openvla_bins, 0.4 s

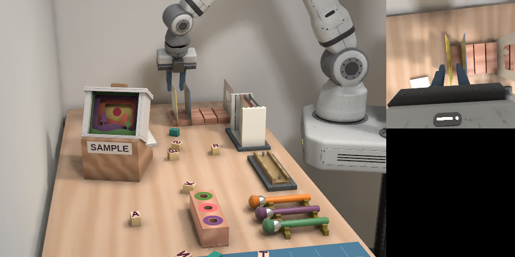R -53 -128 1689, -5 77 63, 99 -6 15, 26. Camera 1364, -1 -94 -34

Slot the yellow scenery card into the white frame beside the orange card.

128 133 130 128 128 128 60
